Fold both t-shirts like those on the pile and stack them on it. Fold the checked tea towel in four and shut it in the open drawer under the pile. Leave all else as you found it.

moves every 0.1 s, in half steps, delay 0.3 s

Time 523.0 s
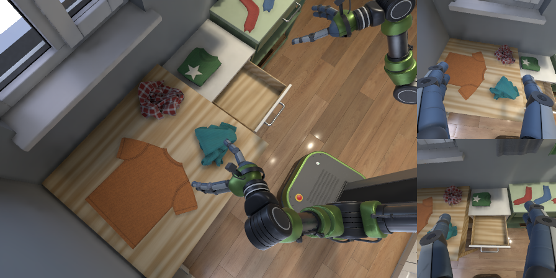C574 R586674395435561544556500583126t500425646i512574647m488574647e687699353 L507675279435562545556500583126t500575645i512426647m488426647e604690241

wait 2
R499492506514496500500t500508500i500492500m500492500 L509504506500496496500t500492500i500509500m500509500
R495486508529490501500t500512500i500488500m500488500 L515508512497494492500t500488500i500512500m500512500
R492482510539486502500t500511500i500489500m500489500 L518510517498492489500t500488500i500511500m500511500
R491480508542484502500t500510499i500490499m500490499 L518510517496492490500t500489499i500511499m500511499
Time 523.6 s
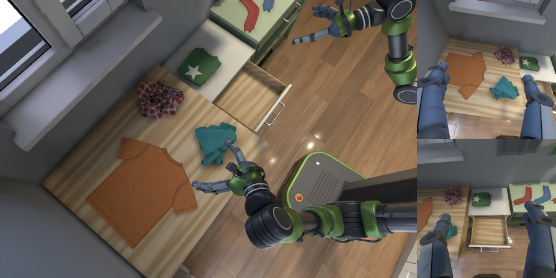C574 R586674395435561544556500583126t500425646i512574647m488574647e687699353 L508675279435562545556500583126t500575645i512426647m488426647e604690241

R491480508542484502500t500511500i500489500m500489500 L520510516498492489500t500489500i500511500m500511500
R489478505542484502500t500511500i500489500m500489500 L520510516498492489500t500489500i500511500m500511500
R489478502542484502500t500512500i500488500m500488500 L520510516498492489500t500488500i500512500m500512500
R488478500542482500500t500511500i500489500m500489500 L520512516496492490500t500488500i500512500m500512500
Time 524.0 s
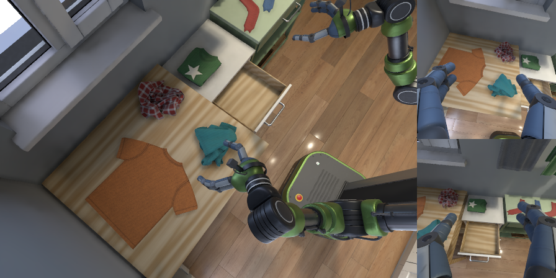C574 R585672396431552551550484585106t500438646i512561647m488561647e687699353 L510677281437566541553498585105t500562646i512439647m488439647e606691243

R490478499542482500500t500511500i500489500m500489500 L520510516496494490500t500489500i500512500m500512500
R489478497542482500500t500511500i500488500m500488500 L521510515498492489500t500488500i500512500m500512500
R490480495540482501500t500512500i500488500m500488500 L521508515498492489500t500488500i500512500m500512500
R490480492539482499500t500512500i500488500m500488500 L521508515498492489500t500488500i500511500m500511500
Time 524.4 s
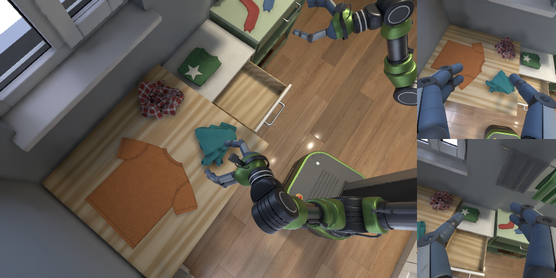C574 R582668397425538555542463583079t500451646i512547647m488547647e687699352 L513679284439570537548496587078t500548646i512453647m488453647e607692245

R491482489541482498500t500504499i500497499m500497499 L520508513498492489500t500493499i500506499m500506499
R491482489541482498500t500513497i500490498m500490498 L522508512498492489500t500497500i500503500m500503500
R492482486541482498500t500504499i500497499m500497499 L523508514498492489500t500493498i500505499m500505499
R490482485540480496500t500512498i500491499m500491499 L523508514497492492500t500485496i500511498m500511498
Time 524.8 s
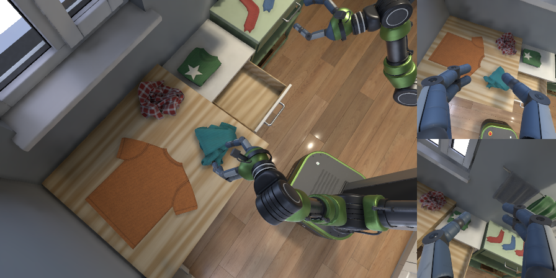C574 R579664396419525554532442575052t500465646i512534647m488534647e686699351 L516681286442575533544494590051t500534646i512466647m488466647e609693247

R491484482540480496500t500498501i500501501m500501501 L523508514497492492500t500497500i500502500m500502500
R491486482540480496500t500497501 L523508514497492492500t500504502i500498501m500498501
R492490479540480496500 L523506514498490489500
R493490478539480494500t500497501 L523506514498490489500t500505501
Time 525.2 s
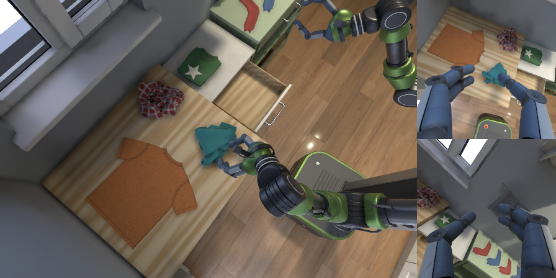C574 R577661394414513549523425561037t500473644i512528646m488528646e686699350 L519683288446579529539493592036t500526644i512473646m488473646e610694248

R493492478539480494500 L522506512499490491500
R495492477539480494500 L523506514499492491500
R494494475538480493500 L525506513499492491500
R496496474538478493500 L524506511499492491500
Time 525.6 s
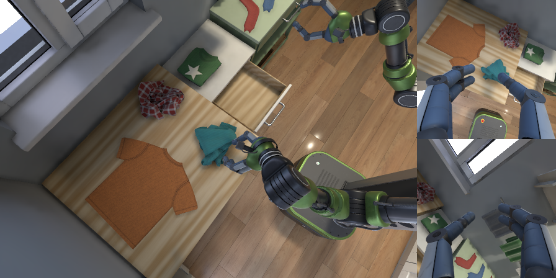C574 R575659390409505540514411543041t500471645i512529646m488529646e686699350 L523685291449582525533492594040t500529646i512471647m488471647e612695250

R495498473538478493500 L524506511499490491500
R496500474538478493500 L524506511499490491500
R497502473538480493500 L525504513497490492500
R497504473539480490500 L525504513499490494500
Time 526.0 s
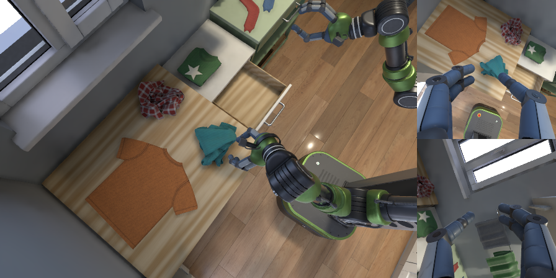C574 R573658386404501529506403523042t500470646i512529646m488529646e686699349 L527686293452585522528491596041t500530646i512471647m488471647e614696251

R499506472539478490500 L525504513500490493500
R499506472538478488500 L525504510500490493500
R502508473536478489500 L525504510499492491500
R502510473536478489500 L525504510499492491500
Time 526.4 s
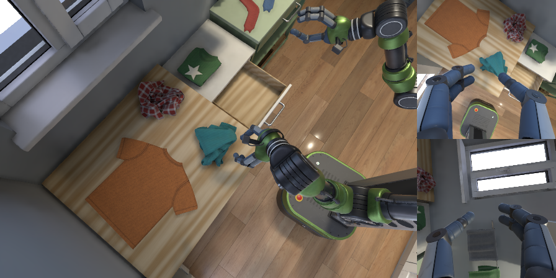C574 R572658381401501516499400500042t500470646i512529646m488529646e685699348 L530688295455587518521491597041t500530645i512471647m488471647e616697253

R503512475536478489500 L525504513500490493500
R504514476536478489500 L524502511500490493500
R504510483524486492500 L517502508
R504504491512492497500
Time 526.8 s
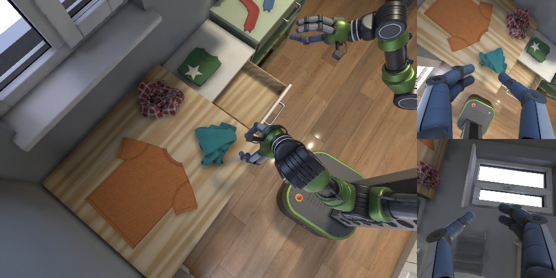C574 R571660376400505503494403477042t500470646i512529646m488529646e685699348 L534689297459590515516490598041t500530645i512471647m488471647e618697254

hold
hold
hold
hold
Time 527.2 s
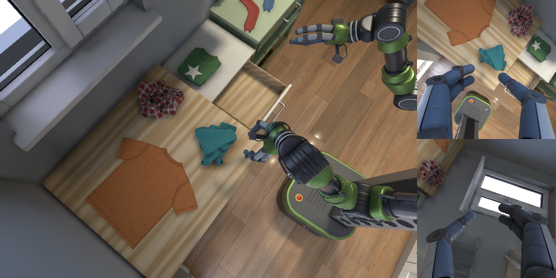C574 R571662372401510495492408461042t500470646i512529646m488529646e685699347 L537689298461591514511490599041t500530645i512471647m488471647e619698255

hold
R504498500 L503496498
R504496500
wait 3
R505506492513492494500 L512500504501496497500
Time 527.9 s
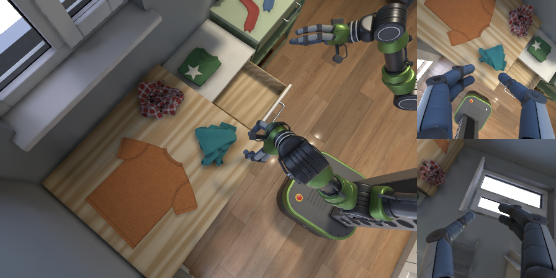C574 R572662372401510494493408461042t500470646i512529646m488529646e685699347 L537689298461591514511490599041t500530645i512471647m488471647e619698254

R507512484524486490500 L519502507500492496500
R508518479532480487500 L525502510500490493500
R510520478535478488500 L525502510500490493500
R511522479535476485500 L526502512500490493500
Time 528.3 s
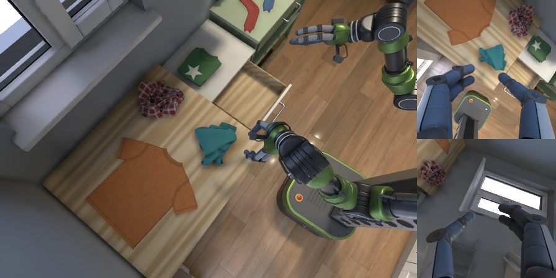C574 R572662371401512493492410457042t500470646i512529646m488529646e685699347 L538689298462591513510490599041t500530645i512471647m488471647e619698254

R512522481535476485500 L526502512500490493500
R513522483535476485500 L525502510500490493500
R515524483535478485500 L527502509501490494500
R515524483534478483500 L527502509501490494500
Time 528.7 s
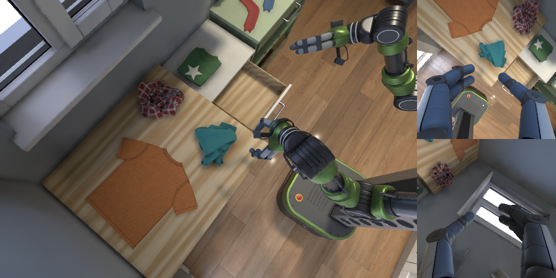C574 R573666367404523483492422438042t500470646i512529646m488529646e685699346 L542690300465593511503489599041t500530645i512471647m488471647e621699255

R518524487534478483500 L527500509501490494500
R519524488533476482500 L525500510500490493500
R520526490533476482500 L526500512500490493500
R521526492533478482500 L526500512502490492500
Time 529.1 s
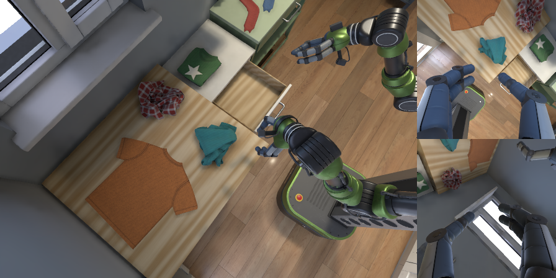C574 R575671364410537476495437422042t500470646i512529646m488529646e684699345 L546691302468594509496489599041t500530645i512471647m488471647e623700256

R522526493532478483500 L527500509503488493500
R523526495532478483500 L527500509503488493500
R524524497532476480500 L527500509501490494500
R525524498532476480500 L527500509501490494500
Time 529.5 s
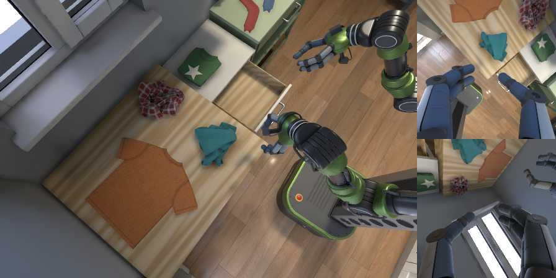C574 R578676363419552473500455411042t500470646i512529646m488529646e684699345 L551691304472596508490489599041t500530645i512471647m488471647e625700257

R526522500532478480500 L527500509501490494500
R527522502531478478500 L525500510503490493500
R528522504531478478500 L525498510503490493500
R528520506531478478500 L527498509503490493500
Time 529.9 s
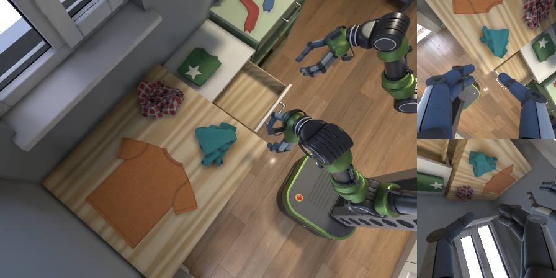C574 R582681362430566474509472404042t500470646i512529646m488529646e684699344 L555691305475596507483488598041t500530645i512471647m488471647e627701257

R529520508531478478500 L527500509501488494500
R531518509528478478500 L527500509503488493500
R532516510528478478500 L527498509504488495500
R531514511528478478500 L527498509504490495500
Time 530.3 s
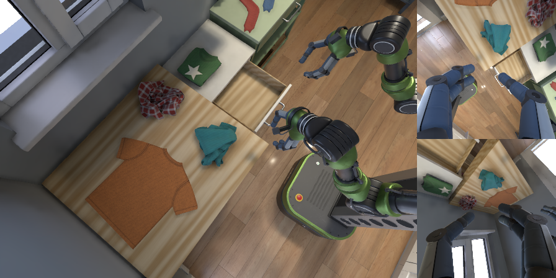C574 R587686363443579479520489403042t500470646i512529646m488529646e683699343 L559691307478597507476487596041t500530645i512471647m488471647e629701258

R532512513530478476500 L526498507504490495500
R532510513529478475500 L526498507503490493500
R533510515529478475500 L527498509503490493500
R534508517528478473500 L525498510503490493500
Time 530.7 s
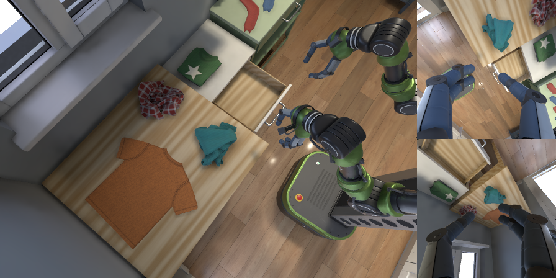C574 R593689365457589487532502405042t500470646i512529646m488529646e683699342 L564692308481598508469486594041t500530645i512471647m488471647e631702258

R534506517528478473500 L524498508504490495500
R533502519526478474500 L524496508504488495500
R531500519526480477500 L526496507504490495500
R522498512518486484500 L519498504
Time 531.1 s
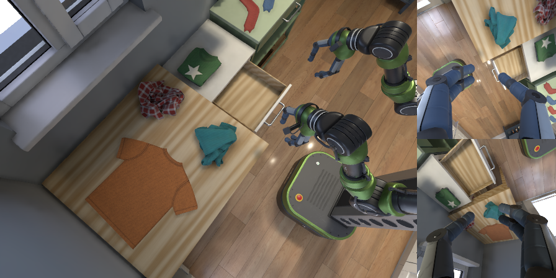C574 R599691368473596498546511412042t500470646i512529646m488529646e683699342 L568692310484598508463486592041t500530645i512471647m488471647e633702258

R513500506
L506500501500498500500
L503498501
R502498499
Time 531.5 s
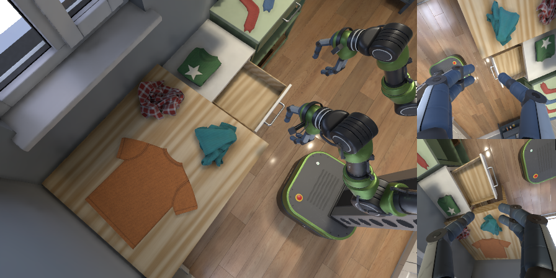C574 R603691371485598509557516420042t500470646i512529646m488529646e683699341 L571691311486599510457485589041t500530645i512471647m488471647e635703258

L502498499
hold
hold
R501500497
hold
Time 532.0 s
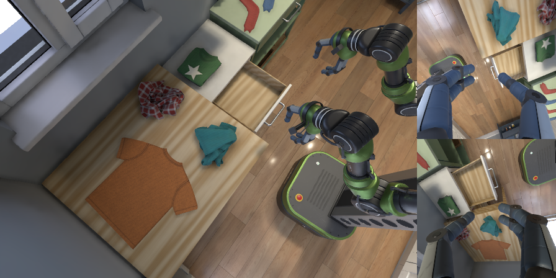C574 R603691371486598510557516420042t500470646i512529646m488529646e683699341 L571691311486599510457485589041t500530645i512471647m488471647e635703258

hold
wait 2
B501504500
R504498500 B504511500
B507519500
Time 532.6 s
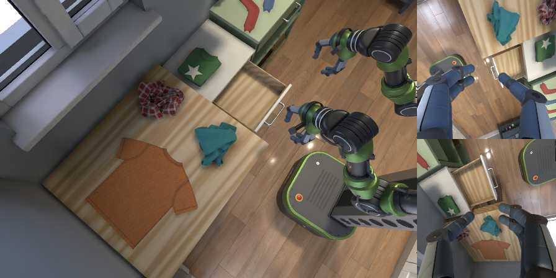C574 R603691371485598510557516420042t500470646i512529646m488529646e683699341 L571691311486599510457485589041t500530645i512471647m488471647e635703258

B509527500
B512534500
B514541500
B516547500
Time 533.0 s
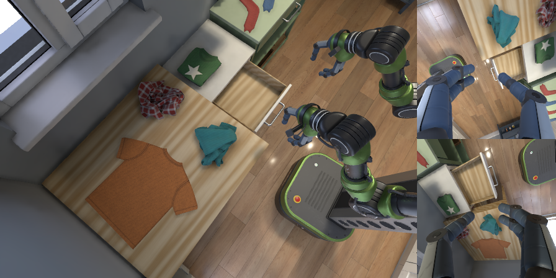C574 R600691368485598509557516420042t500470646i512529646m488529646e679699338 L568691309486599509457485589041t500530645i512471647m488471647e632703256

B518553500
B520557500
B521561500
B522564500
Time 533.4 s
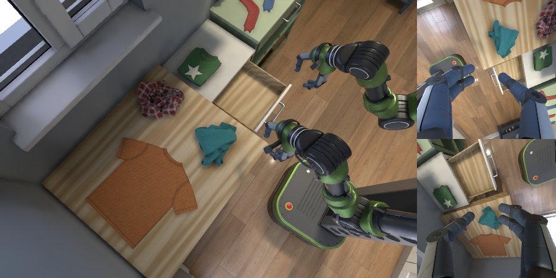C574 R584691356485598510557516420042t500470646i512529646m488529646e665699327 L552691297486599509457485589041t500530645i512471647m488471647e617703245

B523566500
B523567500
B523568500
B523568500
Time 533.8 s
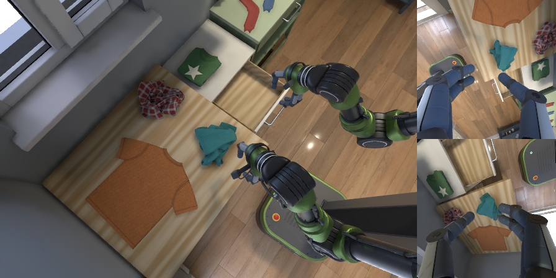C574 R561691339485598510557516420042t500470646i512529646m488529646e643699311 L529691280486599509457485589041t500530645i512471647m488471647e596703229

B523566500
B522563500
B521559500
B519554500
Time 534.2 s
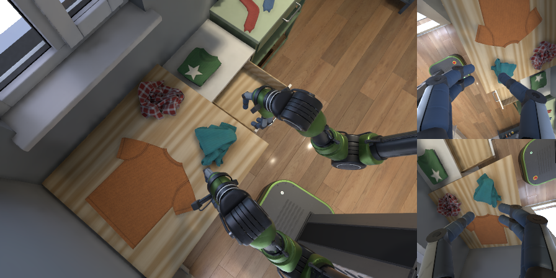C574 R536691321485598510557516420042t500470646i512529646m488529646e619699293 L504691261486599510457485589041t500530645i512471647m488471647e571703210

B517549500
B515544500
B513538500
B510531500
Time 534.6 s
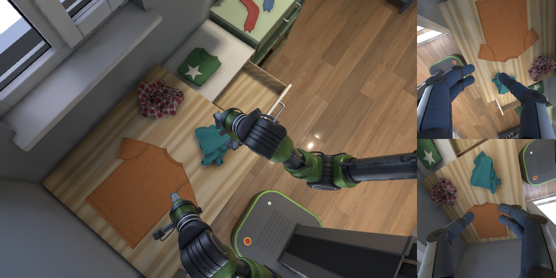C574 R515691305486598510557516420042t500470646i512529646m488529646e597699277 L483691245486599510457485589041t500530645i512471647m488471647e549703194

B508523500
B505515500
B503507500
B504502499
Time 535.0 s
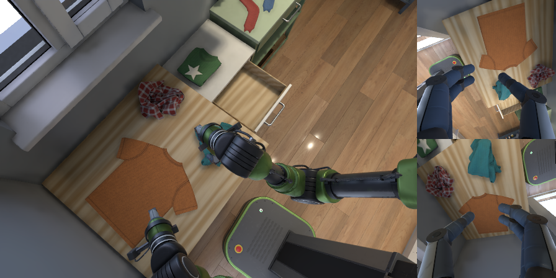C574 R502691295486598510557516420042t500470646i512529646m488529646e583699266 L470691235486599510457485589041t500530645i512471647m488471647e535703184

B511500498
B521500497
B531500495
B540500493
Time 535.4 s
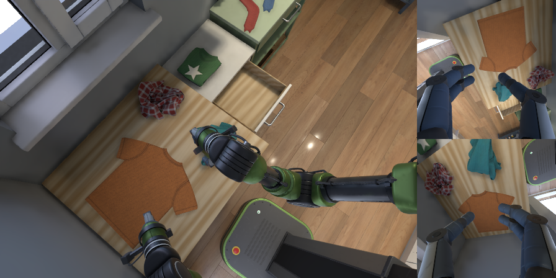C574 R500691294485598510557517420042t500470646i512529646m488529646e579699264 L468691235486599510457485589041t500530645i512471647m488471647e531703181

B547500492
B551500492
B553500492
B553499491
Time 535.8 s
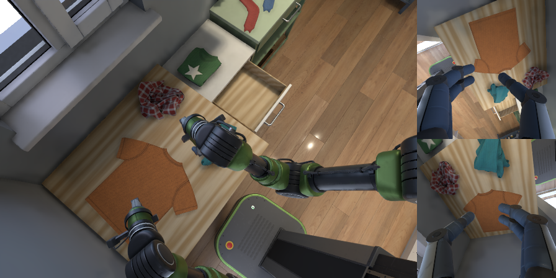C574 R490691304486598510556517419042t500470646i512529646m488529646e570699271 L457691245486599510458485590041t500530645i512471647m488471647e521703189

B551499491
B547499492
B542500493
B535500494
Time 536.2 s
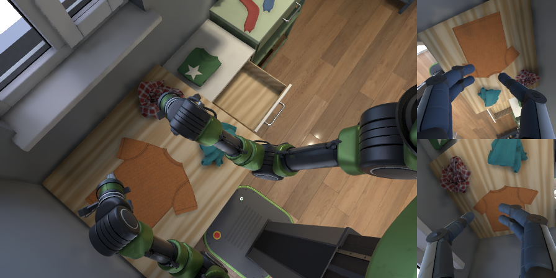C574 R473691320486598510554516417042t500470646i512529646m488529646e554699284 L439691262486599510461485591041t500530645i512471647m488471647e503703204

B526500496
B515500498
R507496496 B506500499
hold
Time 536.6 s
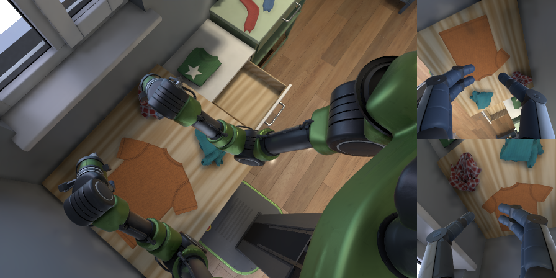C574 R462692333486599510552516416042t500470646i512529646m488529646e541699296 L426692275487599510463485592041t500530645i512471647m488471647e488703216

hold
hold
hold
hold
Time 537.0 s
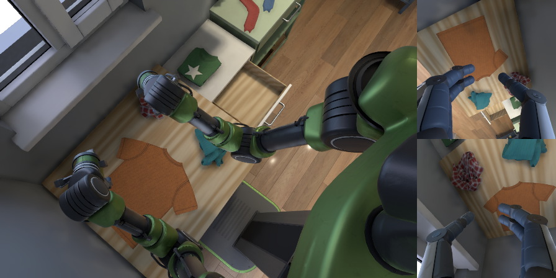C574 R461691334486598511552517416042t500470646i512529646m488529646e538699298 L425691276486599511463485592041t500530645i512471647m488471647e485703219

hold
hold
hold
L503498498
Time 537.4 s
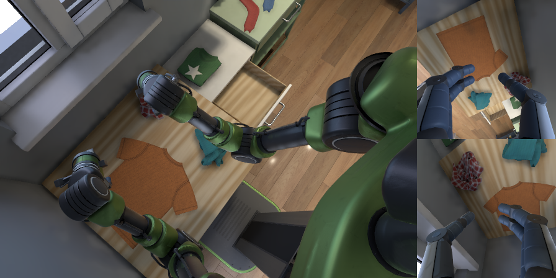C574 R460692334486598511552516416042t500470646i512529646m488529646e538699298 L424691277487599510463485592041t500530645i512471647m488471647e484703219

R502506499e498506501 L502506499e498508501
R501520502e498520501 L500520500e498520501
R501536502e498536501 L501536502e498536501
R503550501e500548500 L503548501e500548500
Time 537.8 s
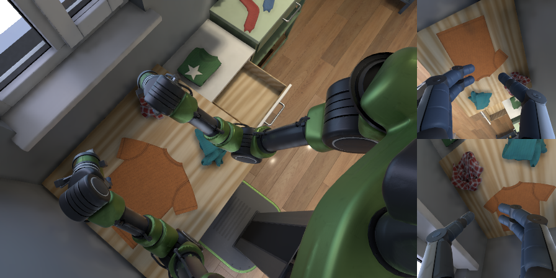C574 R460691334486598511552516416042t500470646i512529646m488529646e538699298 L425691276487599511463485592041t500530645i512471647m488471647e485703219

R502560499e504554500 L504560500e505554497
R502560499e504554500 L503560498e507554496
R502556499e503552501 L502556499e503552498
R503550498e500550500 L502550499e500550500
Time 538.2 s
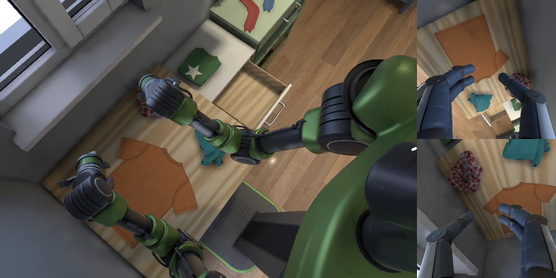C574 R460698334486598511552516416042t500470646i512529646m488529646e538704298 L424698277487599510463485592041t500530645i512471647m488471647e485708219

R502550499e500550500 L502550499e498550501
R502550499e498550501 L502550499e498550501
R502550499e498550501 L502550499e498550501
R503548501e498550501 L503548501e497550502
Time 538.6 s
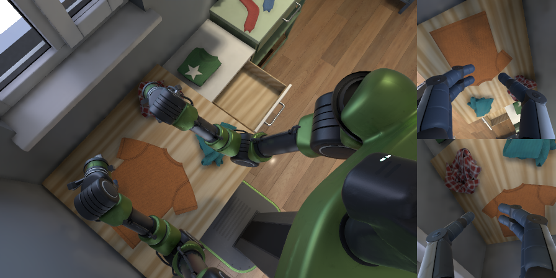C574 R460709334486598511552516416042t500470646i512529646m488529646e539714298 L424708277487599510463485592041t500530645i512471647m488471647e486718218

R503548501e498550501 L503548501e497550502
R503546501e497550502 L503546501e497550502
R502548499e498550501 L502548499e498550501
R502548499e498550501 L502548499e498550501
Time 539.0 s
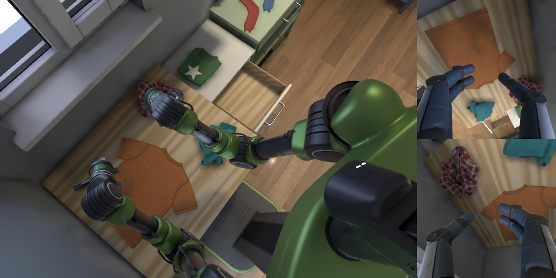C574 R460718334486598511552516416042t500470646i512529646m488529646e539723298 L424717277487599510463485592041t500530645i512471647m488471647e486727218

R502542499e494548501 L502542499e493548504
R503528498e489540502 L502528499e491540508
hold
hold
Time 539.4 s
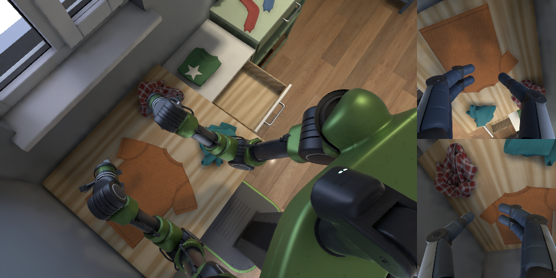C574 R460726334486598511552516416042t500470646i512529646m488529646e539732298 L424726277487599510463485592041t500530645i512471647m488471647e486735218

hold
hold
hold
hold
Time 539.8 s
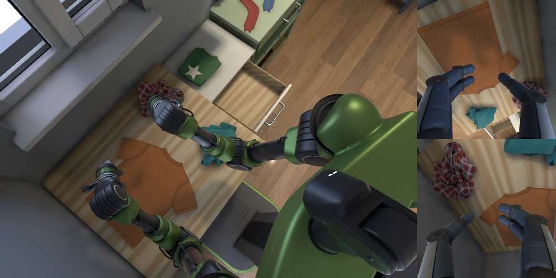C574 R460729334486598511552516416042t500470646i512529646m488529646e537737298 L424729277487599511463485592041t500530645i512471647m488471647e484741220

R474526493498490497500t500505500i500495500m500495500 L481524493497492499500t500495500i500505500m500505500
R448550485499482494500 L461550487493484497500
R428568479497474492500t500505500 L446568482491478496500t500495500i500505500m500505500
R421570476497472492500t500503500 L441572481491476496500t500494499i500505499m500505499
